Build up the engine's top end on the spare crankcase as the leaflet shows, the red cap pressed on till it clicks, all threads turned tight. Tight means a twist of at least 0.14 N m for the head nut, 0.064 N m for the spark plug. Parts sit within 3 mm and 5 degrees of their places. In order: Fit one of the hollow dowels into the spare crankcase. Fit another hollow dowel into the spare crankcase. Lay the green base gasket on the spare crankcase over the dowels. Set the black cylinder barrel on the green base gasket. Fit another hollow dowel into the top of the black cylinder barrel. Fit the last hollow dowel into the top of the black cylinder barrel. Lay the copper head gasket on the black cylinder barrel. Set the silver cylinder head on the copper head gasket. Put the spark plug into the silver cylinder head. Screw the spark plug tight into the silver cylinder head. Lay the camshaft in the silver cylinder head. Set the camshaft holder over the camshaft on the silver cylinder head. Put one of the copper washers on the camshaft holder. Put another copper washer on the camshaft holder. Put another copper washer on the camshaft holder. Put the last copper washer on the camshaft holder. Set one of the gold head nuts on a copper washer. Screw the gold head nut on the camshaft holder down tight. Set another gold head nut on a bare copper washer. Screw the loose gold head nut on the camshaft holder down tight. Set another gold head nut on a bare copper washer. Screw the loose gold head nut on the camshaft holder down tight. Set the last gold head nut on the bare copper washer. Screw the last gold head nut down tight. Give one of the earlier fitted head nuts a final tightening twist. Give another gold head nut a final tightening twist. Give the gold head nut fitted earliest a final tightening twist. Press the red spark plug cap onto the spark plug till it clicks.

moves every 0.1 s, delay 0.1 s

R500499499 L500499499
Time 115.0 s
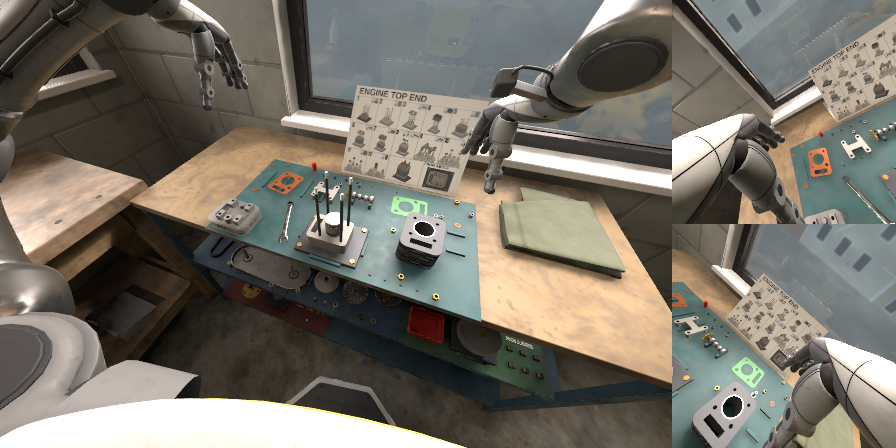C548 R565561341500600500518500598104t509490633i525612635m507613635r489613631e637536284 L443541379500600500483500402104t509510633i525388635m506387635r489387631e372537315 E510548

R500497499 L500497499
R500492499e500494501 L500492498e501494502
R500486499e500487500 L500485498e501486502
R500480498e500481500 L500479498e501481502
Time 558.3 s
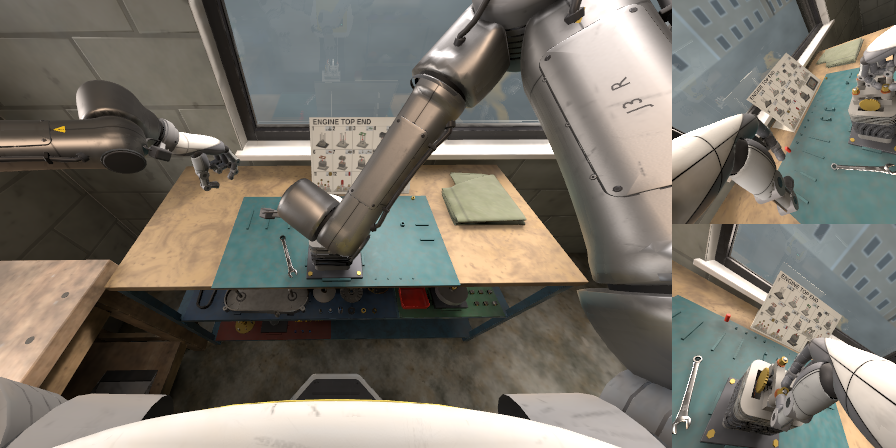C550 R492615342501600503510496599003t517537622i519564623m507547572r489544564e556506329 L428593364500600500442500419013t516470623i518428624m507453580r489456571e356524279 E500550

R501500499500452501500m500500508r500499508
R501500499499452501500t500503499i500497499m500500506r500499506e552507497
R502500500499459501500t501507499i501494498m500500502r500500502
R503498500500491501500t500507498i501493497m500500497r500500497
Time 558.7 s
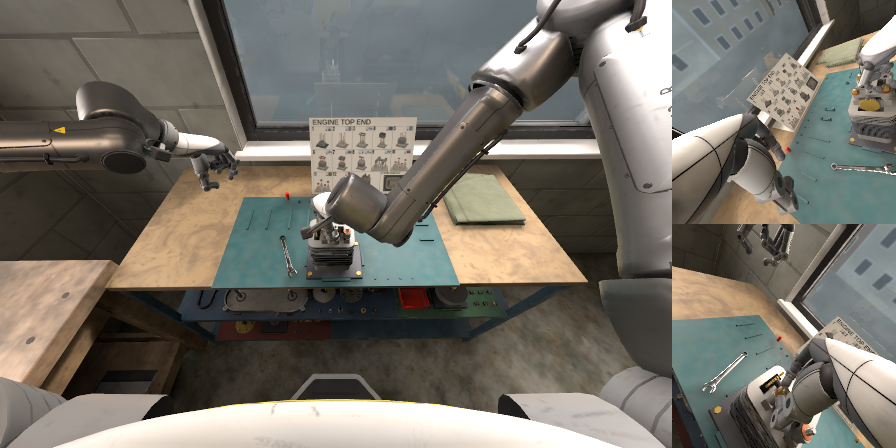C550 R492616342500600503444497583003t517537621i519564623m507547578r489543570e575508328 L428594364500600500442500419013t516470623i518428624m507453580r489456571e355524278 E500550

R502498499500526501500t500506499r500500497e479500503
R500499499500544501500t500506498i501493497m500500497r500500497e458497505
R500499499500548500500t500506498m500500497r500501497e450496503
R500499498500548500500t500506498i501494498m500500497e447496500
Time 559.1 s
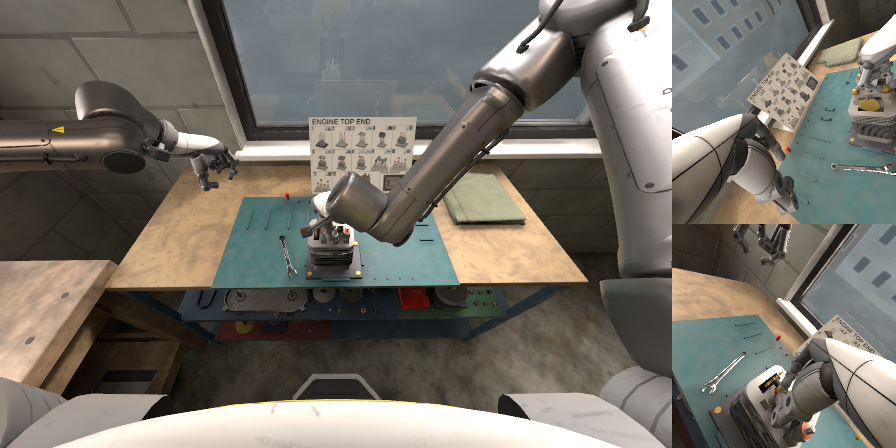C550 R492615342499600503477497597000t518538622i519563623m507547574r489544566e562507330 L427594364500600500442500419013t516470623i518428624m507453580r489456571e355524278 E500550

R501499499501548499500t500506498m500500497r500501497
R501499499501548499500t500506498m500500497r500501497e452501497
R500499498501542499500t500505498i501496498r500500498
R500499499500509499500t500502499i500499499m500500501r500500501
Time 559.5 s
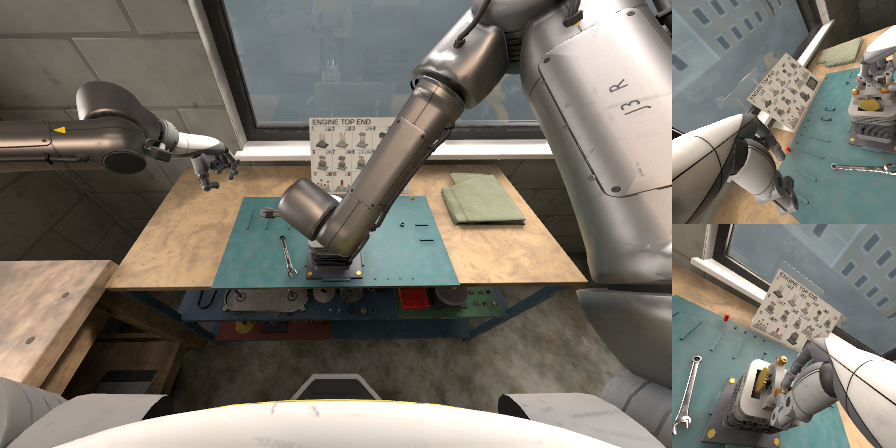C550 R492616342501600503544497590001t518538622i519562623m507547570r489545562e544507329 L428594364500600500442500419013t516470623i518428624m507453580r489456571e356524279 E500550

R501499500500474499500t500500499i500501500m500500502r500499502e517498501
R503499500500457500500t500499500
R503499499500453500500t500499500i500501500e543500502
R502499499500452501500i500501500
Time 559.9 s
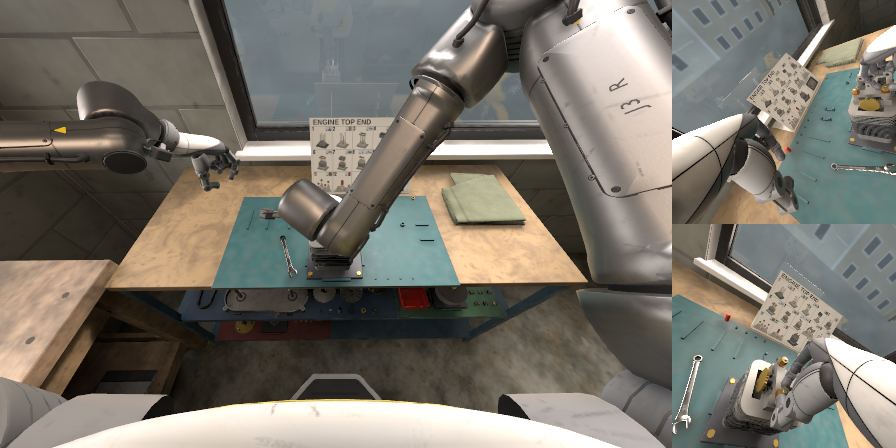C550 R492615342501600503510497599003t517537621i519564623m507547572r489544563e556506329 L428594364500600500442500419013t516470623i518428624m507453580r489456571e356524279 E500550

R501499499500455501500t500497500i500503499e550506500
R502500499500472501500
R502500499500489501500
Ri500501501m500500503r500500503
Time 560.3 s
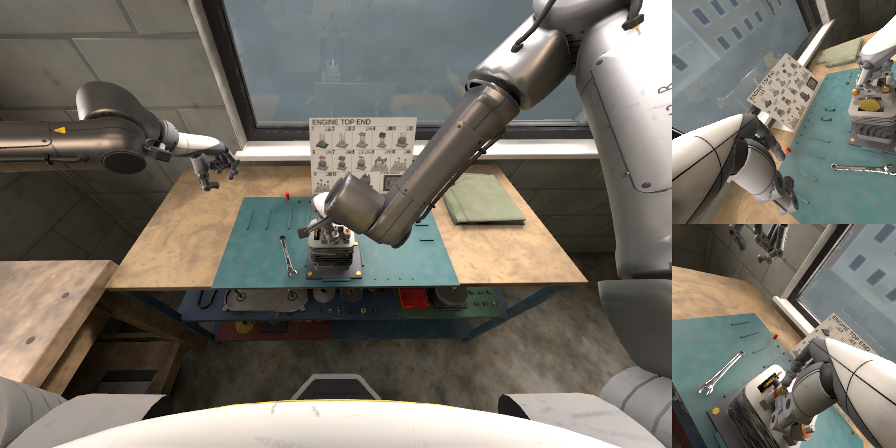C550 R492616342500600504460497592007t517534621i519567622m507547572r489544563e568508329 L427594364500600500442500419013t516470623i518428624m507453580r489456571e355524278 E500550

Rt500499501i499501501m500500506r500500505
Rm500500506r500500506
R501499499m499500505r500500505
R501499499500495500500t500502500i500497500
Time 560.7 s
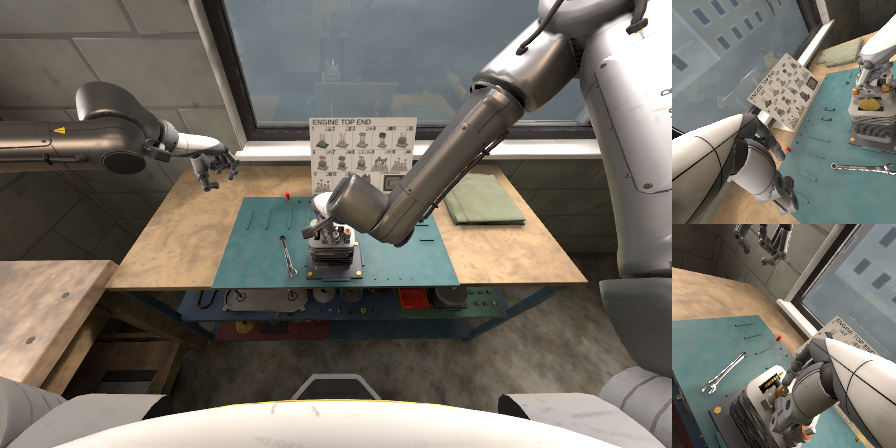C550 R492616342499600503460497591008t517533622i518568623m507547578r489544569e570508329 L428594364500600500442500419013t516470623i518428624m507453580r489456571e356524278 E500550

R501499499500486500500t501505500i501496500
R501499500500479501500i501495500
R501499500499477501500t500502500i500498500m500501501e522503497
R502500499499492501500t500503499i500497499m500501500
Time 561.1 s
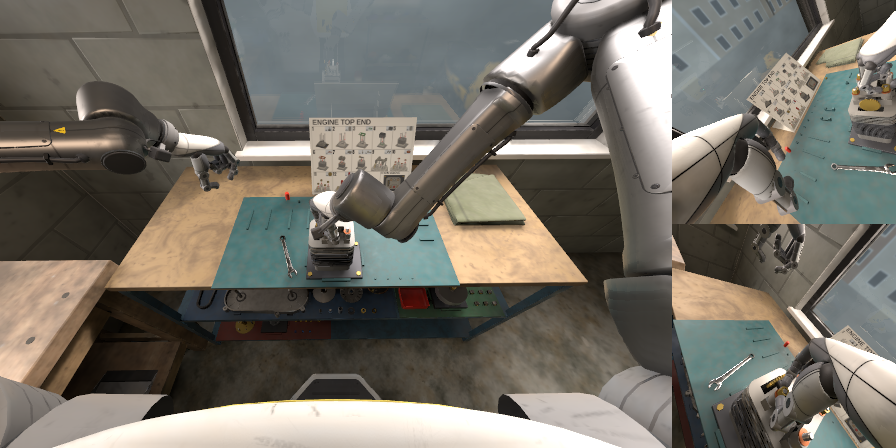C550 R492616342498600503441497580003t517536622i519565624m506546579r489544571e577509328 L428594364500600500442500419013t516470623i518428624m507453580r489456571e355524278 E500550

R501499499500519501500t500505498i500495498m500500497r500500497e482497502
R499499498500540500500t500507498i501493497
R499499498500547499500t500506498m500500497r500500497
R499499498501548499500t500508498i501494498m500500497r500500497e447496502
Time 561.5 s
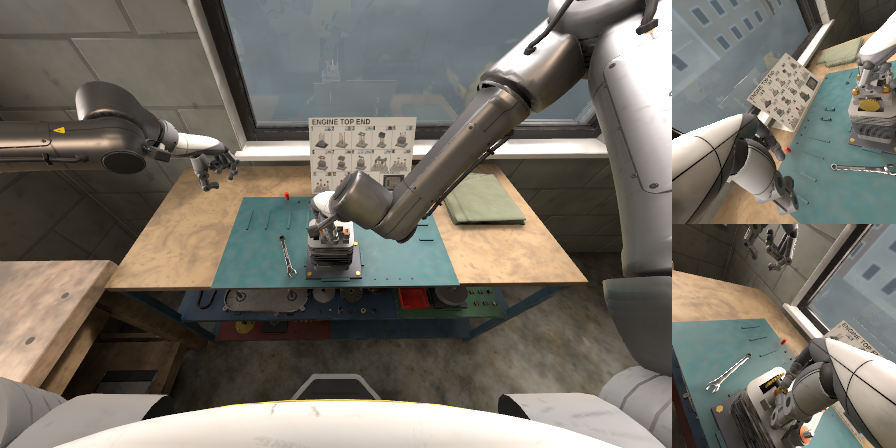C550 R492615342498600502469497595001t518538622i519563623m507547577r489544568e564508330 L427594364500600500442500419013t516470623i518428624m507453580r489456571e355524278 E500550

R500499498501548499500t501508498i501494498m500500497r500500497
R500499498501547499500t501508498m500500497r500500497e449498497
R500499499501547499500t501508497m500500497r500501497
Rt500504499i500497499m500500499r500500499
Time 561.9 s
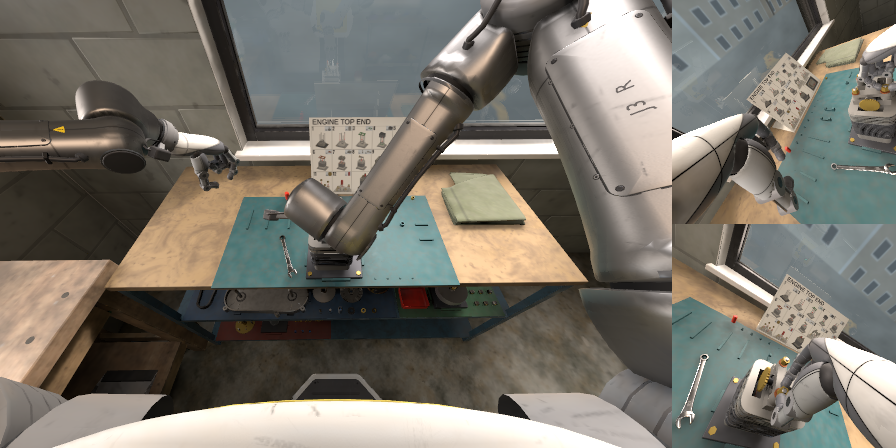C550 R492616342500600503537497593001t518538622i519562623m507547573r489544565e546507329 L428594364500600500442500419013t516470623i518428624m507453580r489456571e355524279 E500550

R500499499500490498500t500500499i500501500m500500502r500500502
R501499500500463499500t500499500e526497501
R503499499500454500500t500499500
R502499499500452500500t500499500i500500499e547502502
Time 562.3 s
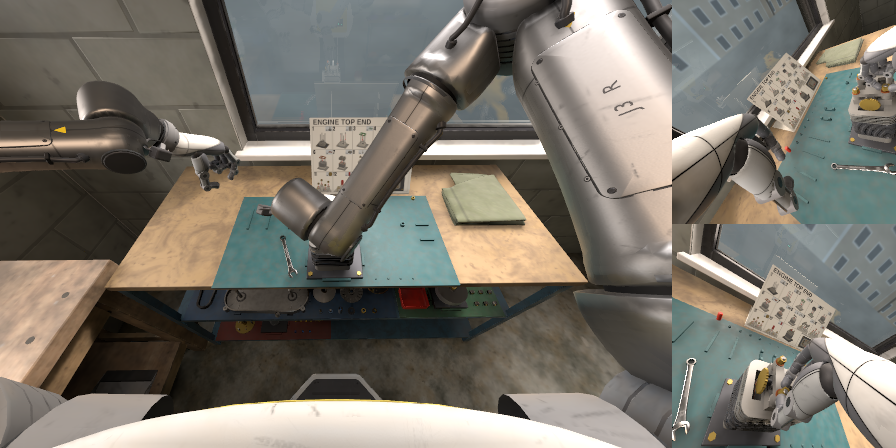C550 R492615342501600503519497598002t517537622i519564624m507547574r489544566e554506329 L428594364500600500442500419013t516470623i518428624m507453580r489456571e356524279 E500550

R502499499500452501500t500499500i500501500
R502500499500452501500t500503499i500497499m500500505r500499505e554507499
R502500499500452501500t501506498i501494498m500500503r500500503
R502499499500473501500t501509498i501492497m500501498r500501498
